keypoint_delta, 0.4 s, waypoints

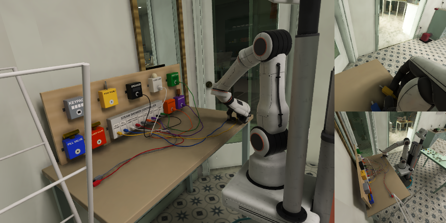R 386 485 1226, -2 90 43, 99 7 -9, 5, tips 24 48 155, 25 86 157, 9 62 105, -14 57 94, -31 55 85. Base. Camera 485, -3 30 95, 99 10 0

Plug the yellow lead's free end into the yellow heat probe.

R500501500504501500494500501t500505496i501492497m500500497r500500497l501501497 B500500500
